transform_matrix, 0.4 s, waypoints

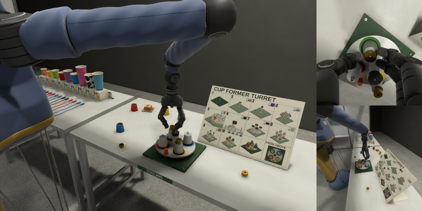R 664 -390 124, -1 -1 -100, 52 -86 0, 31, tips 0 -28 177, 15 26 178, -15 26 178. Base. Camera -248 -944 710, 75 53 -40, 57 -82 -2
matrix: 0.855 0.518 -0.006 0.664 0.518 -0.856 -0.005 -0.390 -0.008 0.001 -1.000 0.124; gripper: 0.031; thumb: 0.000 -0.028 0.177; index: 0.015 0.026 0.178; middle: -0.015 0.026 0.178
base: 0.000 0.000 0.000

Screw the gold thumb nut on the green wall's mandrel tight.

matrix: 0.758 0.652 -0.006 0.663 0.652 -0.758 -0.005 -0.390 -0.008 0.000 -1.000 0.125; gripper: 0.029; thumb: 0.000 -0.025 0.177; index: 0.015 0.023 0.178; middle: -0.015 0.025 0.178
